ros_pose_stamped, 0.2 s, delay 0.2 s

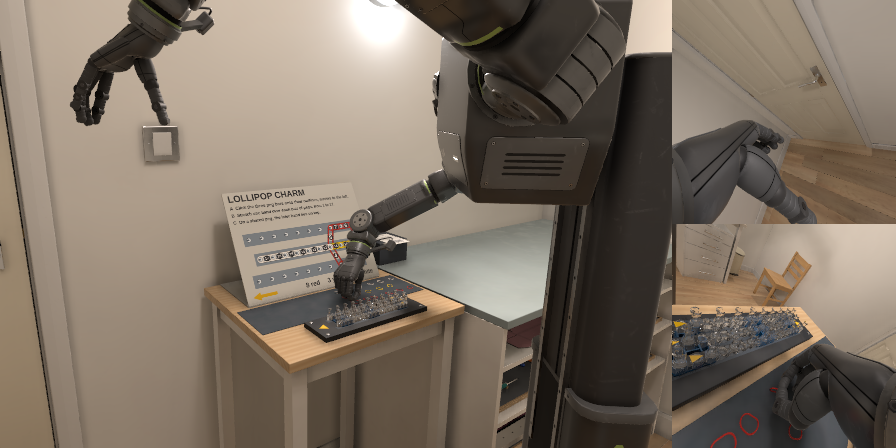R 274 -408 9, -6 4 -100, 47 88 0, 0, tips 15 35 92, 17 43 93, 6 36 60, -9 34 53, -18 33 48. L 569 70 461, 0 0 -100, -100 0 0, 81, tips 13 10 103, 18 -89 104, 3 -89 105, -11 -90 102, -24 -88 86. Base. Camera 238 682 466, 7 -97 -23, -100 -8 1
right_pose: {position: {x: 0.2739, y: -0.4081, z: 0.0091}, orientation: {x: -0.244, y: -0.969, z: -0.010, w: 0.034}}
right_gripper: {position: 0.0000}
right_thumb: {thumb_x: 0.0147, thumb_y: 0.0355, thumb_z: 0.0920}
right_index: {index_x: 0.0168, index_y: 0.0433, index_z: 0.0927}
right_middle: {middle_x: 0.0056, middle_y: 0.0364, middle_z: 0.0601}
right_ring: {ring_x: -0.0085, ring_y: 0.0340, ring_z: 0.0534}
right_little: {little_x: -0.0179, little_y: 0.0328, little_z: 0.0482}
left_pose: {position: {x: 0.5685, y: 0.0702, z: 0.4606}, orientation: {x: 0.707, y: -0.707, z: -0.001, w: 0.000}}
left_gripper: {position: 0.0806}
left_thumb: {thumb_x: 0.0126, thumb_y: 0.0103, thumb_z: 0.1033}
left_index: {index_x: 0.0177, index_y: -0.0890, index_z: 0.1043}
left_middle: {middle_x: 0.0033, middle_y: -0.0895, middle_z: 0.1053}
left_ring: {ring_x: -0.0105, ring_y: -0.0901, ring_z: 0.1021}
left_little: {little_x: -0.0236, little_y: -0.0879, little_z: 0.0857}
base: {forward: 0.0000, left: 0.0000, turn_left: 0.000}

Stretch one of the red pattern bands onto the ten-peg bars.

right_pose: {position: {x: 0.2734, y: -0.4081, z: 0.0273}, orientation: {x: -0.244, y: -0.969, z: -0.009, w: 0.034}}
right_thumb: {thumb_x: 0.0159, thumb_y: 0.0432, thumb_z: 0.0873}
right_index: {index_x: 0.0177, index_y: 0.0363, index_z: 0.0880}
right_middle: {middle_x: 0.0056, middle_y: 0.0364, middle_z: 0.0556}
right_ring: {ring_x: -0.0085, ring_y: 0.0340, ring_z: 0.0514}
right_little: {little_x: -0.0169, little_y: 0.0338, little_z: 0.0461}
left_pose: {position: {x: 0.5685, y: 0.0703, z: 0.4607}, orientation: {x: 0.707, y: -0.707, z: -0.001, w: 0.000}}
base: {forward: 0.0000, left: 0.0001, turn_left: 0.000}
